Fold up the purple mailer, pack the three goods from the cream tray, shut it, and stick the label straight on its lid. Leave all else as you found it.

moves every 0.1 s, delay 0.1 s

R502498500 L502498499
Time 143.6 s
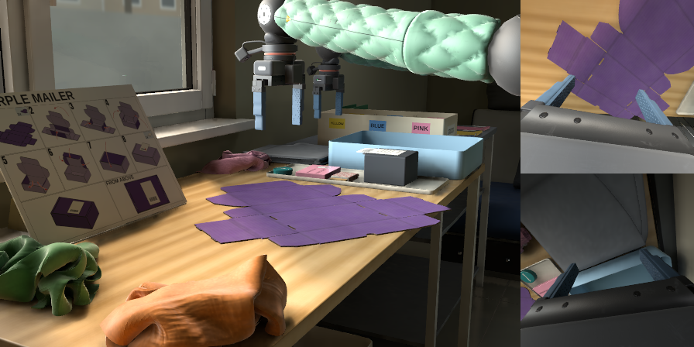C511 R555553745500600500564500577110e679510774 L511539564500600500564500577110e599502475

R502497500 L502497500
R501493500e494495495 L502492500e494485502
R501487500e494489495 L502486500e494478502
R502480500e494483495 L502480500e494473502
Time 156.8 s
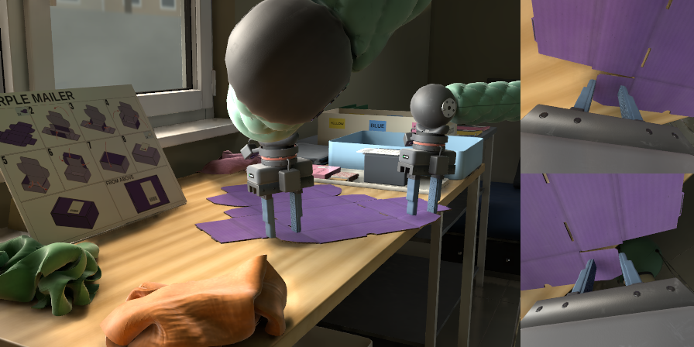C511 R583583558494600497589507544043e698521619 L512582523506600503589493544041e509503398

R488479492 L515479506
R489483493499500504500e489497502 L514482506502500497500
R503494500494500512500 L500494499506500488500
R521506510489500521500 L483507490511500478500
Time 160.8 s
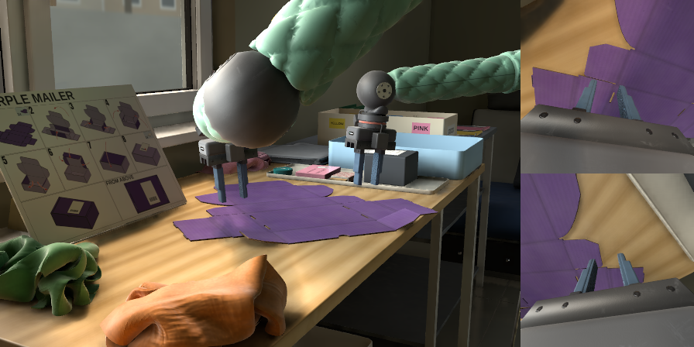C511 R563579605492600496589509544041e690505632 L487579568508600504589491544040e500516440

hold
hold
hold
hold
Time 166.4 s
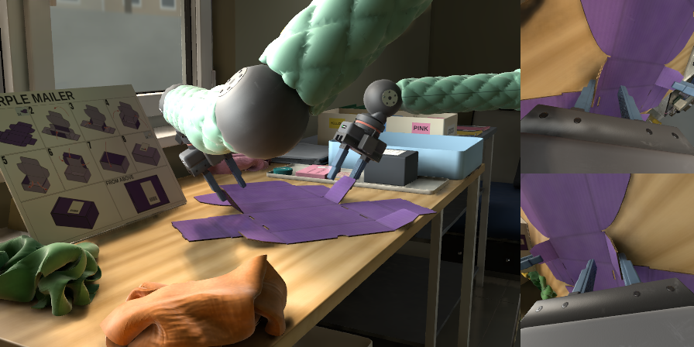C511 R544576598453587481581550532041e696516624 L488576575546587519580450532041e503519445

R481491492e475499498 L522491508
R479494491e474501495 L523494508
R479500490500500500493e473503492 L524499509500500500493
R480508490e474505490 L523508508
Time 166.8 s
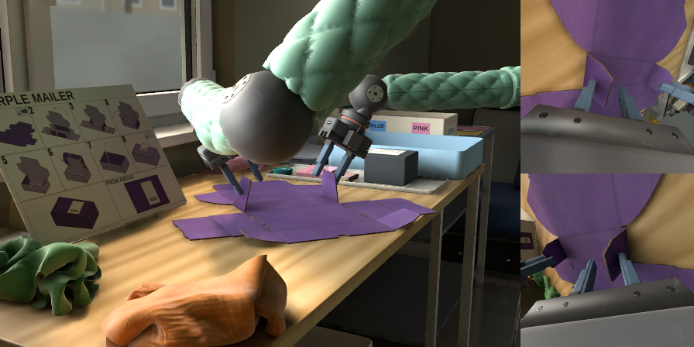C511 R535573594454587481581550532041e687515623 L497573579546587518580450532041e505521446

R482515492500500500489e477506489 L520515507500500500489
R485517494e479507488 L518517506
R486514494e481506489 L516514506
R492510496e487504492 L511510503
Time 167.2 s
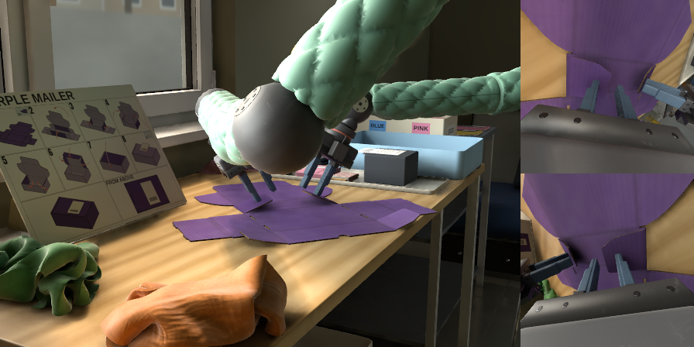C511 R528580591454587481581550532030e679518619 L505580582546587518580450532030e508525448

R498505498e492502495 L505505501
R499504498e495502497 L504504500
R500500498500500501500e496501498 L504501500
R500483497e498497503 L504484499
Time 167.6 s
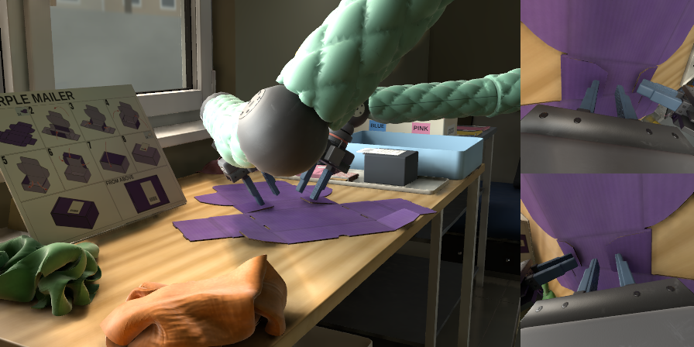C511 R526581591454587482581549532030e676518618 L506581582545587518581451532030e510526449

R503466493e500492507 L505466494
R514463478e508496506 L507463475e495491478
R528473462500500501503e515503501 L509472454500500500503
R540486455e524510497 L505486441
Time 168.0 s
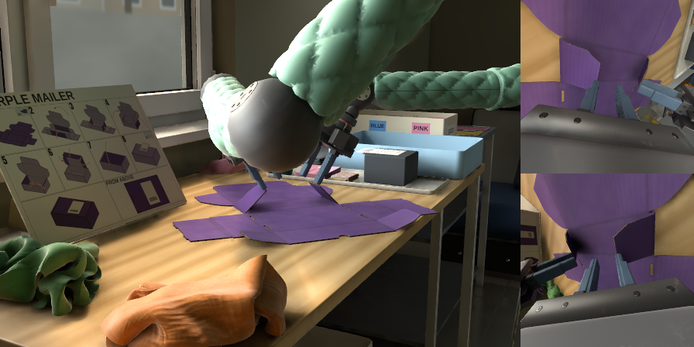C511 R529570585454587481581550532030e678517620 L508570576546587518581451532030e508523444

R548497458500500500500e532512494 L496496438500500499505
R553504465e538512494 L487504438
R555506470500500500505e542510494 L481506440500501499503
R557506473e545508495 L479505441
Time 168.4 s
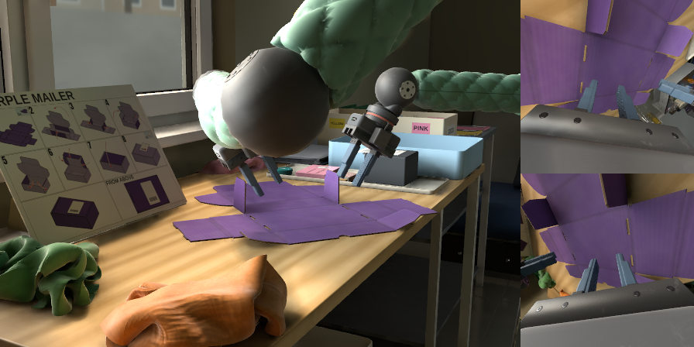C511 R549569568453587482581550532038e693521618 L505569550546587519580450532038e507515420

R557507473e545507493 L479505442500500500500
R550511475e539507491 L483510448
R541517478 L486517456
R524522486 L493522474
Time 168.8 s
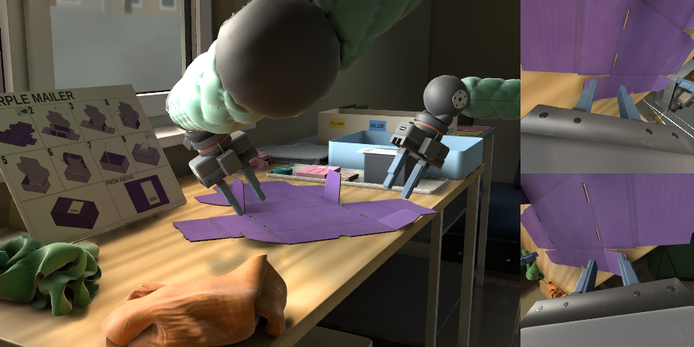C511 R572573557453586482580550532038e712525615 L496573527547586519580450532038e507502400

R507523495499500500503 L500522492499500500503
R500515500 L502515500
R499505501
hold
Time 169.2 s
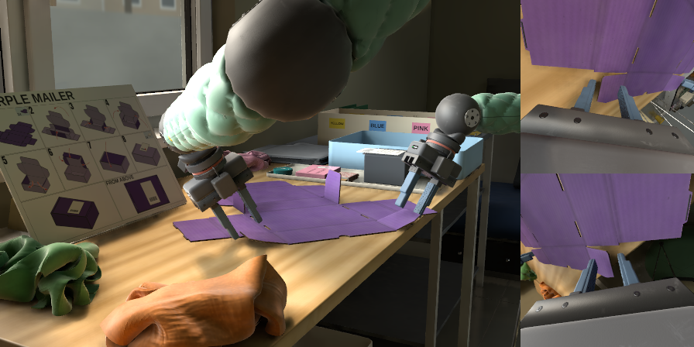C511 R575581555453586481580550531041e718528611 L495581523547586518580450532041e509502397

hold
L502498499
hold
hold
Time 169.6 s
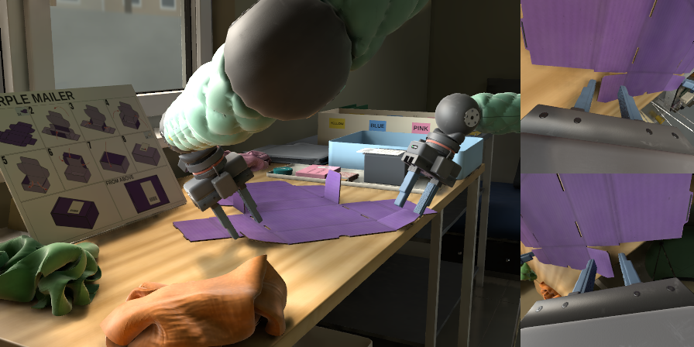C511 R575581555453586481580550531041e718528611 L495581523547587518580450532041e509502397

R501499500
hold
R501499499 L502499500500500502500
R499500497 L504503499497500509500
R496501496501499500500 L507507498494500516500
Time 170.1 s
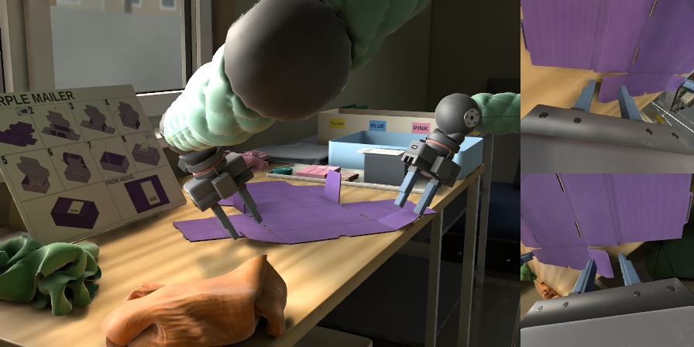C511 R575581555453586481580550531041e718528611 L495581523546587518581451532041e509502397

R493500495 L509505500495500513500
R492499496 L509501502
R495499497 L506499502500500500500
R497498498e492499503 L504498501501500498500
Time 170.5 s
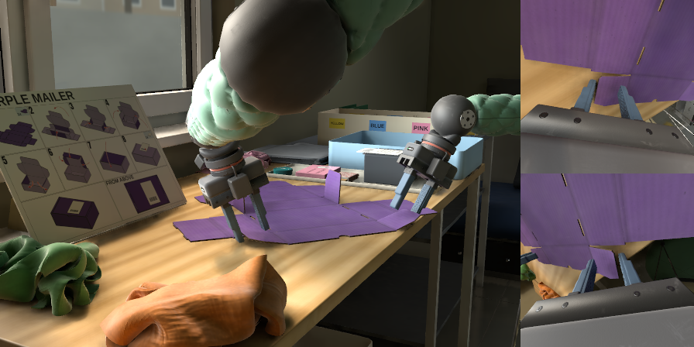C511 R572582553453587482580550532041e715529610 L498584523532594513587466535041e508501397

L503494500502500495500
R500497499 L503491500503500492500
R499495499 L504488501504500491500
R497491498 L507486502504500492500
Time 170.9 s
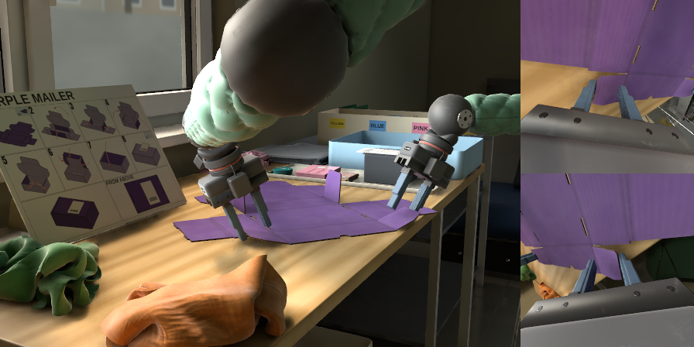C511 R571581553453587482580550532041e713529610 L499582524538591515585459534041e508501397

R492488496 L512485504503500494500
R487487493 L516485506
R481487491 L522487508501500498500
R478489490 L525490509500500499500
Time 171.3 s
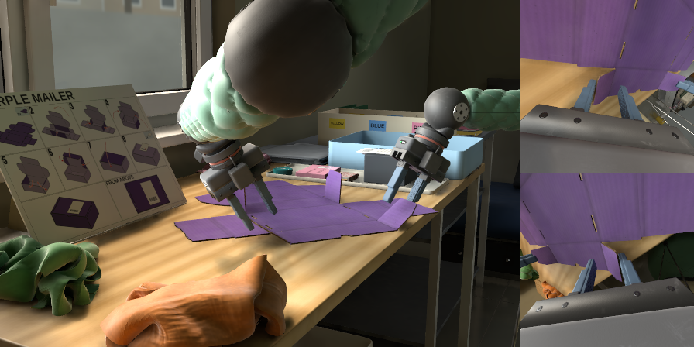C511 R567577551454587482580550533041e709529610 L503577525546587519581451532041e509501396

R478491491e471501498 L525492510e505511507
R479492491 L523492509
R478496491 L523496508
R478500490500500500493 L524501508500500500493
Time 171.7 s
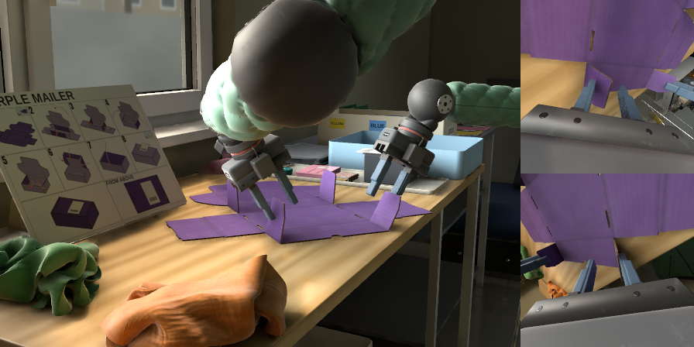C511 R558574548454587482580550532041e699530609 L513573529546587519581450532041e510504397

R480508491 L524508508
R483515492500500501490 L521514508500500500489
R485517493e483504491 L518517507
R487518494500500500500 L516515506
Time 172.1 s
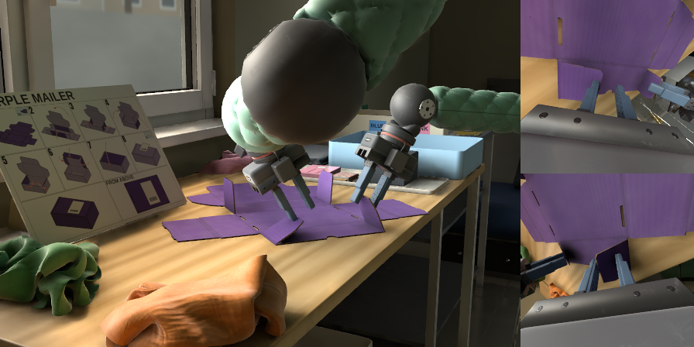C511 R549576544454587482580550532031e690532605 L522577533546587518581450532030e513509399

R490519495 L510512504
R500499500500500500500 L500499500
hold
hold
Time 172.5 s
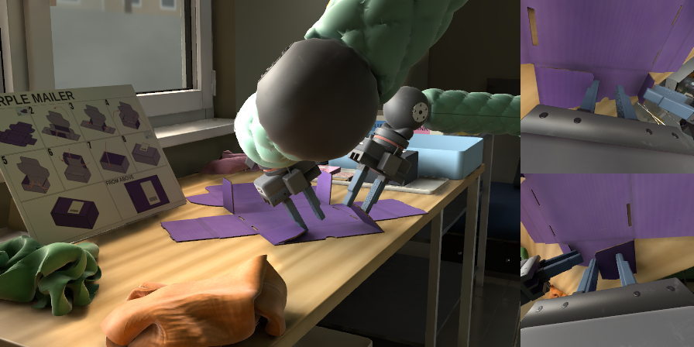C511 R546577543455587483581549532032e686532604 L525581534546587518580450532029e516512401

R503501500500500501503
hold
R503501500500500500500
R502500500
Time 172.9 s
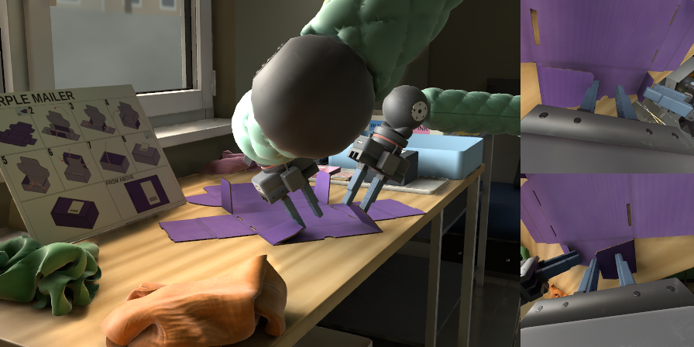C511 R546577543454587483581549532033e686532604 L525580534546587518580450532030e515512401

hold
R501499500500500500517
R499497499
R497494498499500500500
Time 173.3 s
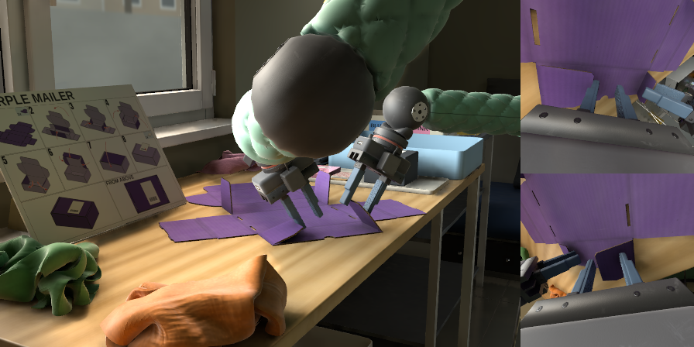C511 R546577543454587482581549532050e686532604 L525580534546587518580450532030e515512401

R496493498
R498495499499500501500
R498500498
R496505497
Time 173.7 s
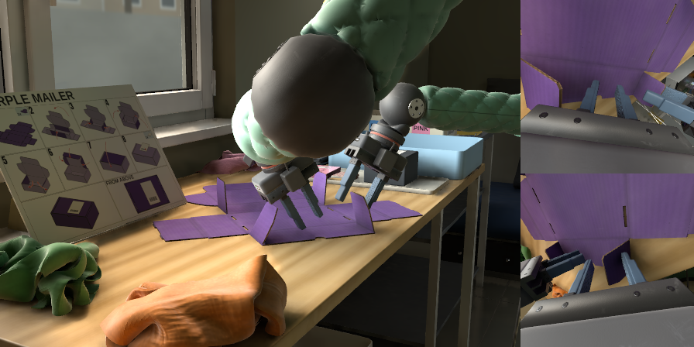C511 R544575542454587482581550532050e685532604 L525581534546587518580450532030e515512401

R494507496
R495508497
R496508498
R498507499
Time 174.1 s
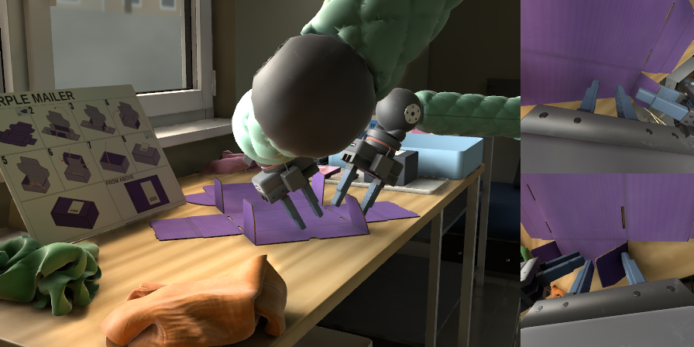C511 R542578541454587481581550532050e683533602 L525580534546587518580450532030e515512401

R499505499e495499500
R500507499
R500508499
hold
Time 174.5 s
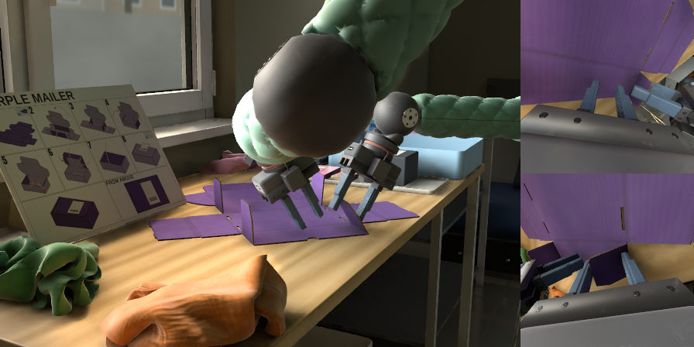C511 R541580541454587482581550531051e682533602 L525580534546587518580450532030e515512401

R500508499
hold
hold
L482502497496504511506
L466506495493508520500
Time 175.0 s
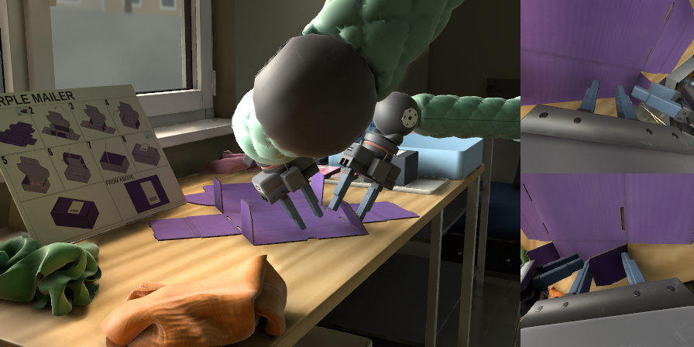C511 R541580541454587482581549531051e682533602 L525581534546587518580450532030e515512401

L472507497494506516500
R500507500499500501505 L491508499
R502503500499503501500 L499505498
R504499502500506501503
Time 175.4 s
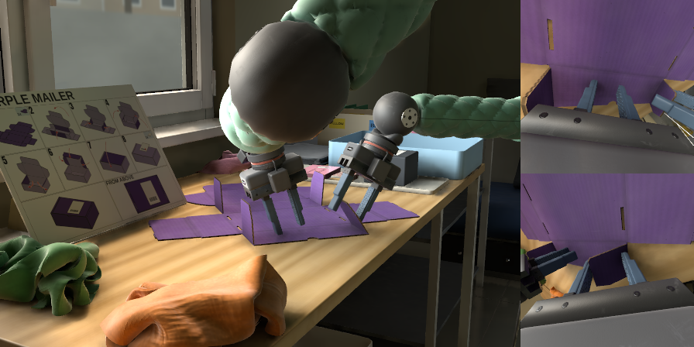C511 R541580541454587482581549531051e682533602 L515584533530595509591469529035e509509405

R508495503500505501500 L501503499
R511490503499502501492 L501503499
R513486503
R511482503500500500500
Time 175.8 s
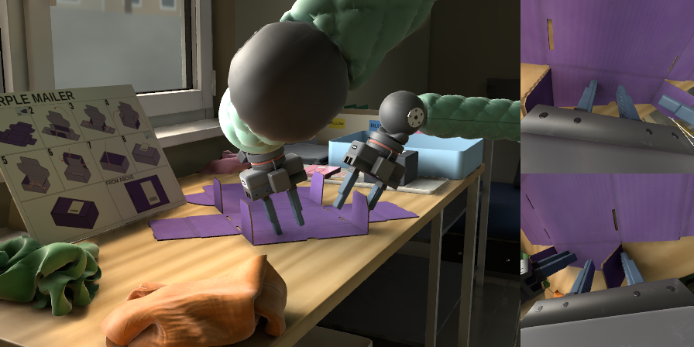C511 R544579542453587485583550526048e686535601 L515584533529595509591469529035e509509405

R501484500e494495505
R491490496e485496501
R485496494e480498497 L501503499500500500500
R483499493500500500496
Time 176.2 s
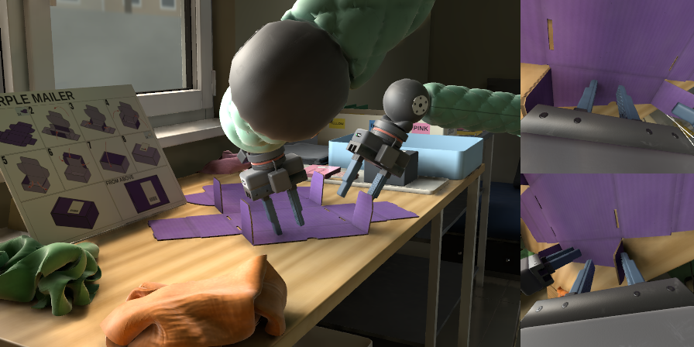C511 R544573543453587485583550526048e685533602 L515584533529595509591470529035e509508404

R484503494
R485505495500500501494
R488509496
R489511496500500500496
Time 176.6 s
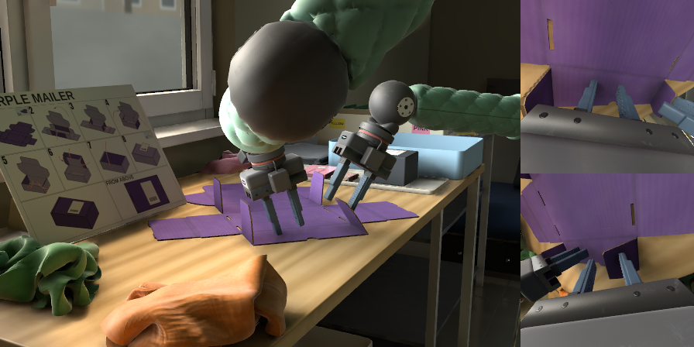C511 R537575540453587485583550526042e678534599 L515584533529595509591470529035e509508405

R489510496
R488509496500500500496e486500494
R492509496e490500496
R498508498
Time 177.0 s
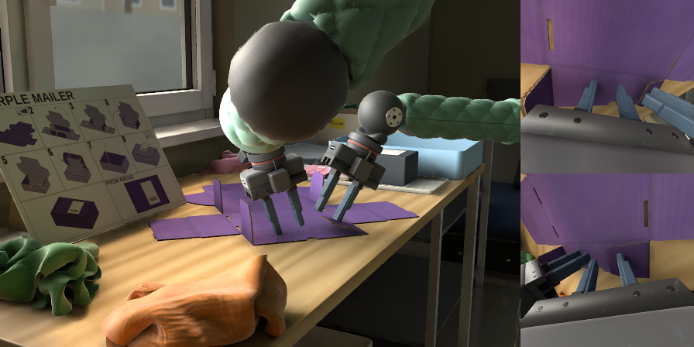C511 R532579539453587485583549526034e674535596 L515584533529595509591470529035e509508405

R502506500
R502506500
R502506500
hold
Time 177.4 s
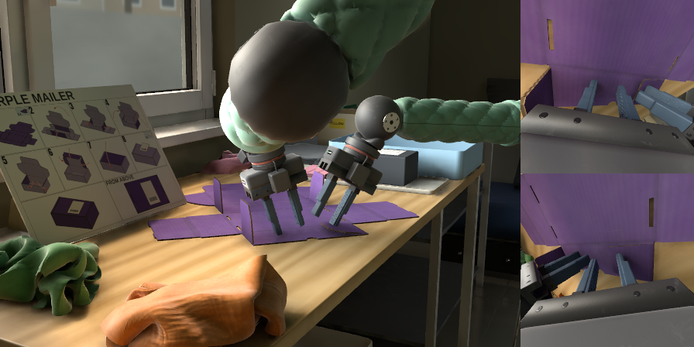C511 R531581538453587485583550526033e673535596 L515584533529595509591470529035e509508405

hold
R502490500
R502474502
R500459508501500499500e489487514
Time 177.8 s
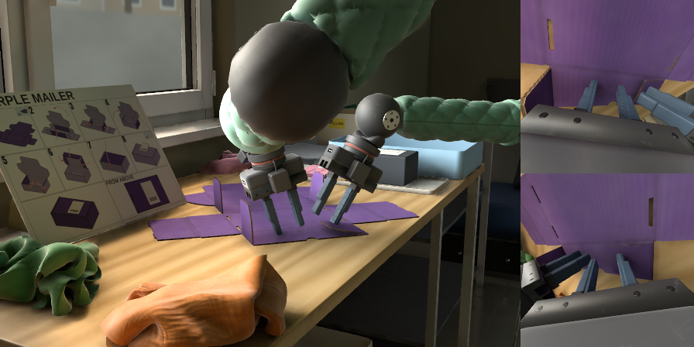C511 R531578538453587485583549526034e673535596 L515584533529595509591470529035e509508405

R499455516502500496500e483480520 L501500499
R497467532503500491500e478475523 L501490499
R496482547503500486500e476472524 L500476499501500500500
R496491554502499484500e475471523 L496461498506499504500
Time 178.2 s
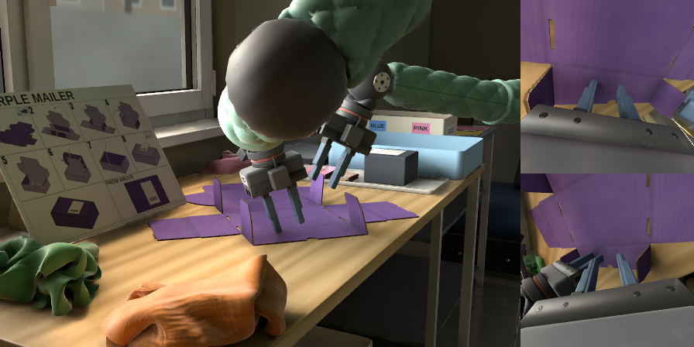C511 R530564548461591488587541527034e668528603 L515581533529595509591470529036e509508404

R496493553500499484500e476472520 L491454496511498508500
R497494547495498485500 L487460493516497511500e487455468
R497496539490498486500 L484472493519497512500e481441468
R496497538487498486500 L483480493520497513500e480436472
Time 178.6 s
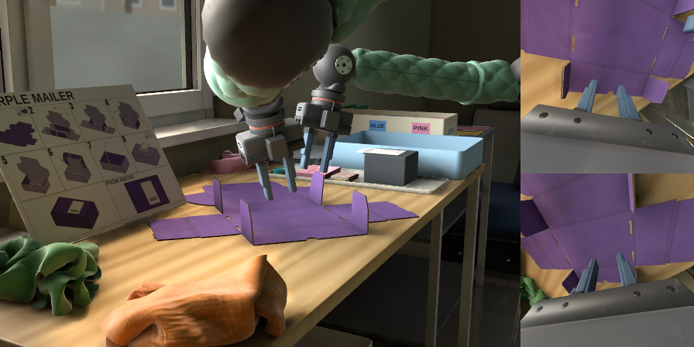C511 R528562569483597483593521529034e660517612 L510565531517595526593476527036e505495394

R495499535487498487500 L486488495520497512500e495457475
R495499535487498488500 L490493495519497512500e515486472
R497499534487498488503 L492496494519497512500e535513468
R502501536487498488500 L492498493522496513500e548525465
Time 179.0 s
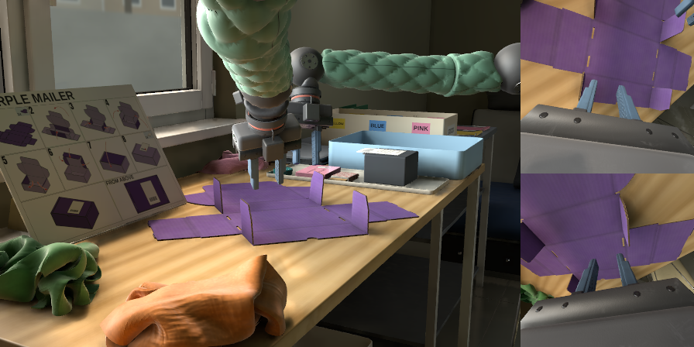C511 R526562585502593464596509528034e652511614 L504561529499585552596485526036e503476382

R505502534488498489500 L491501492524496514500e559533466
R513507526492498492500 L490502491524496515500e569542470
R519511514 L490504491523495515500e572546479
R516509506 L491508492518496512500e556538490
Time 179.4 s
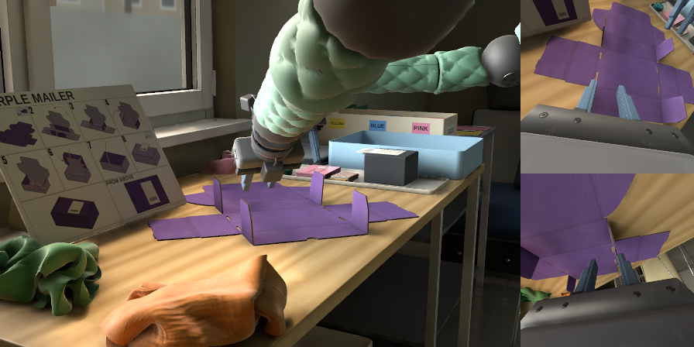C511 R529565597516585451595500530037e646507614 L499561526481562576596496527036e527488367

L491510494512498508500e533526499
L493508497506499504500e513514503
Le502506503
hold
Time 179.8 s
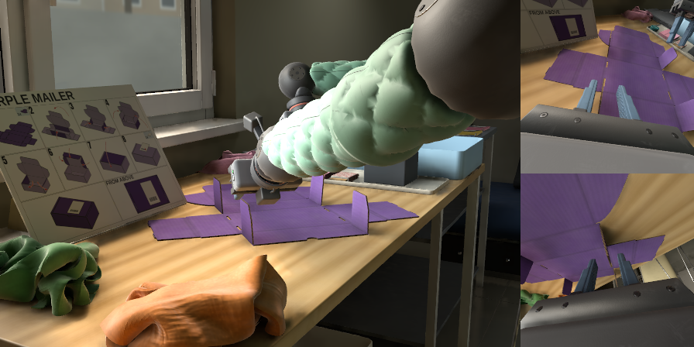C511 R531566598516586451595500531037e648508615 L496565524473548584595501530036e544499363

hold
hold
hold
R502498500 L502499500
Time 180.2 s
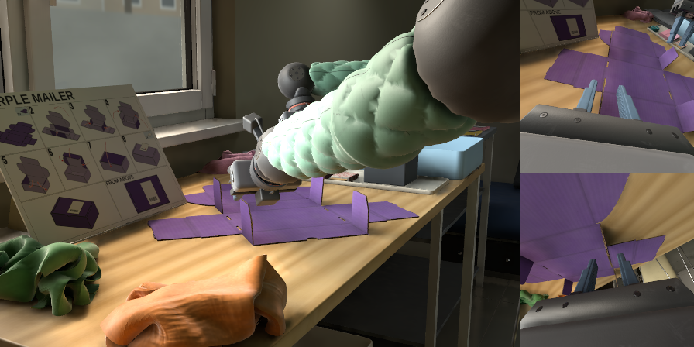C511 R531566598516586451595500531037e649508615 L496565524473548584595501530036e545499363

R503498500 L502499501
hold
hold
hold
R500512498500501500495 L501516500501500500496
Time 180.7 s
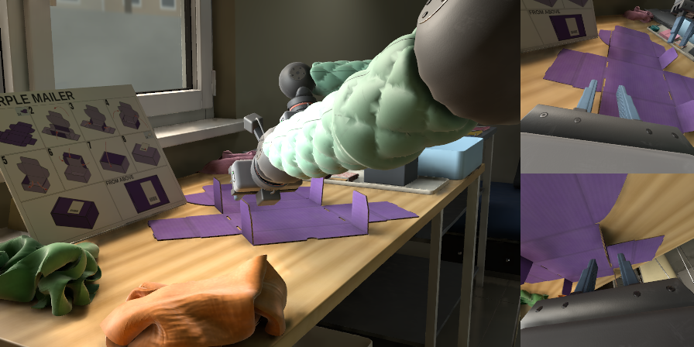C511 R532566598516586451595500531037e649508615 L496565524473548584595501530036e545500363

R499525498500501500493 L500533500501500499494
R499527498 L500534499
R499518500500500501487 L500526499501500500488
R500508500 L501513499
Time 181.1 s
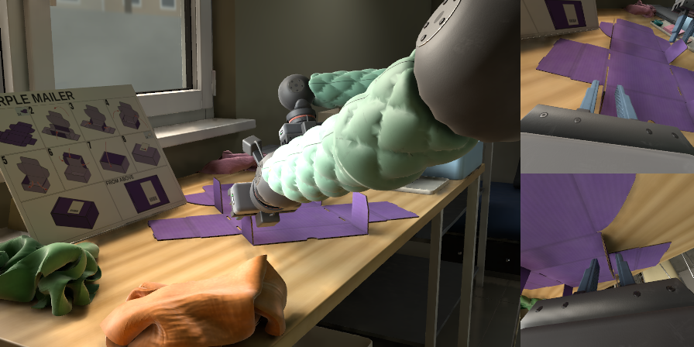C511 R531574598516585451595499530030e648510612 L495576524474547584595500530030e546504366

R502502500500500500482 L502504499500499500482
R502498499500500500500
R501498499
hold
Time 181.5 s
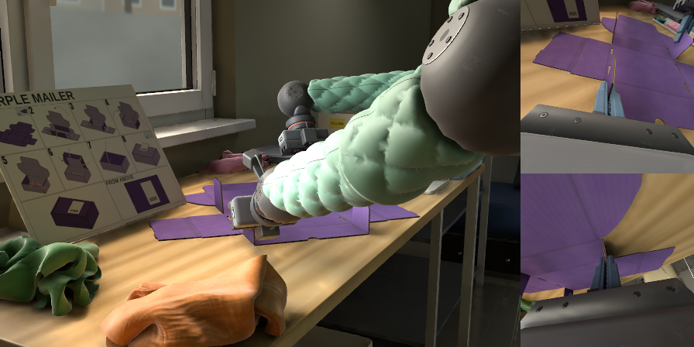C511 R531577598516585451595500530002e647511611 L496579524473546584595500531002e548506367

hold
hold
R502498500 L503498500
R507498502500499501500 L511498501500499500500
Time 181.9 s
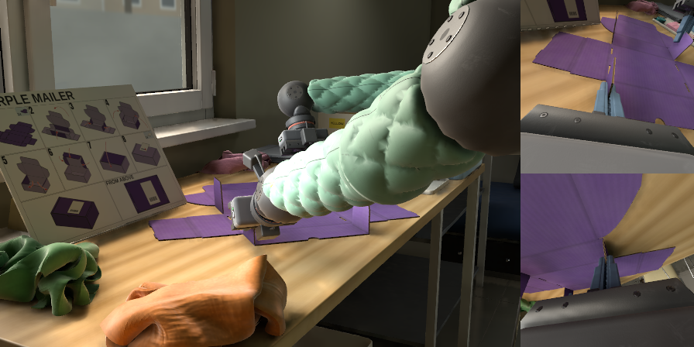C511 R531577598516586451595500530002e647511611 L495579524473546584595500531002e548506367

R514498504500497501500 L522498502500497500500
R520498507500496500500 L532498503500496500500
R522499508500495500500 L536498503500495500500
R521499508499495500500 L534499503500495500500
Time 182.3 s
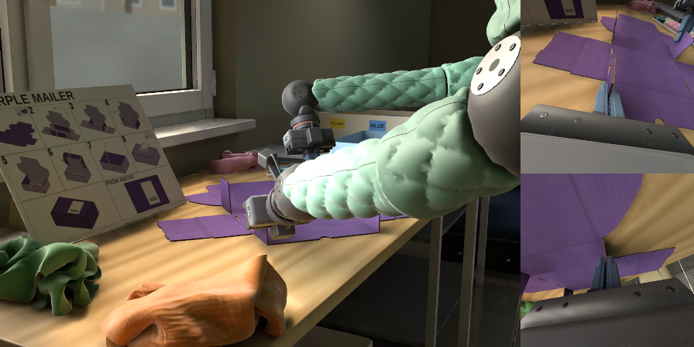C511 R535577600518586452594500534002e651511613 L503579525470547583594500534002e560512366

R517499505500496501500 L527499503499496499500
R510497501504498502500 L515496504493498497500
R504494497509500504500 L504493505485499493500
R502491494515500506500e513496510 L497492508477500489500
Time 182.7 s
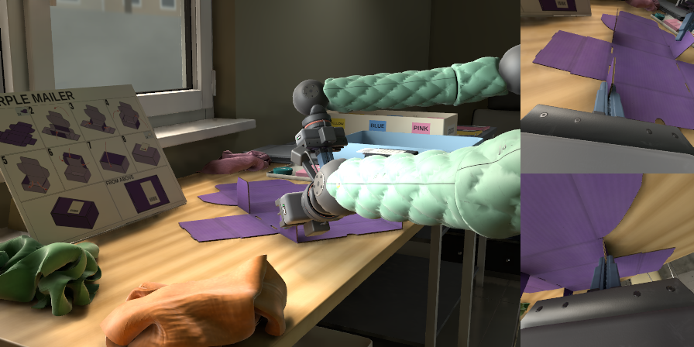C511 R542577602519587455592500539002e656512616 L514579526466551579592500539002e576519368

R504489492518500508500e517495513 L496491510472500487500
R505489489521500510500 L496491511469500487500
R506489488522500511500 L496493512469500486500
R507489486523499512500 L496494512470500486500e439512558
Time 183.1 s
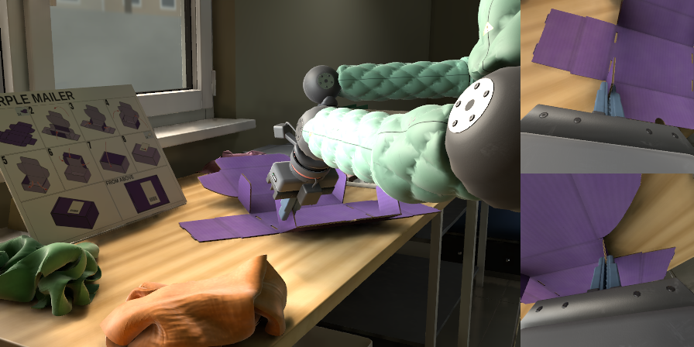C511 R543573600510598481592499539002e664510621 L512576529477581553592500539002e551519377

R507491485522499511500 L496496511472500487500e452515561
R507493485522499511500 L497497511473499488500
R506495484522499511500 L496499511474499489500
R507495483523499511500 L496501511474499489500
